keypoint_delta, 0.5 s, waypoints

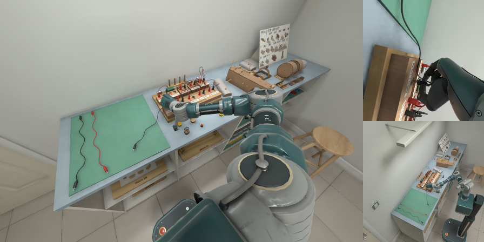R -65 517 560, 20 50 84, -96 -6 26, 1, tips 18 35 107, 19 56 108, 7 45 65, -10 42 58, -21 41 53. Base. Head -36 52. Camera 1396, 0 79 62, 100 0 0

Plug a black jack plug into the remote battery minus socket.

R501506499496499500504500498t503517490i504483489m500500498r500500499l500500499 B500500500 E500500
